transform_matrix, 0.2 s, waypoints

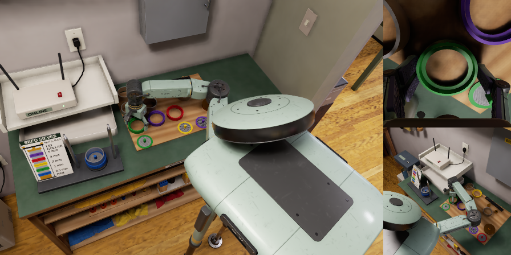R 697 36 827, 0 0 -100, -91 -41 0, 88. Base. Camera -50 462 1975, 40 -44 -80, -64 -76 11
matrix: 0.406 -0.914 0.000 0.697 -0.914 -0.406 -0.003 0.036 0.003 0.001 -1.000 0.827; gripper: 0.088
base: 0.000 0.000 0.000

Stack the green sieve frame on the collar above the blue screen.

matrix: 0.406 -0.914 0.002 0.696 -0.914 -0.406 -0.002 0.037 0.003 0.000 -1.000 0.839; gripper: 0.083
